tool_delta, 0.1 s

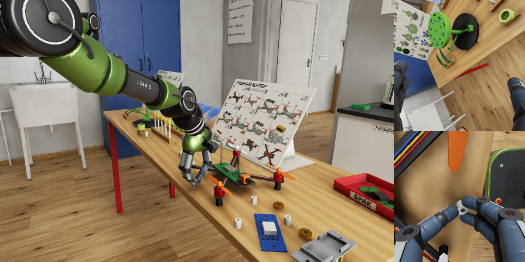R -5 341 695, -5 100 -3, -78 -6 -63, 2, tips 0 -9 144, 12 12 146, -12 8 146. L -389 83 1196, 21 70 68, -21 72 -66, 126, tips 0 75 145, 12 -74 147, -12 -74 147. Base. Camera 1148, 0 27 96, 100 1 0

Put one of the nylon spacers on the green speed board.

R499490459500500501498t500503499i500495498m500498499 L500500500500500500500 B500500500
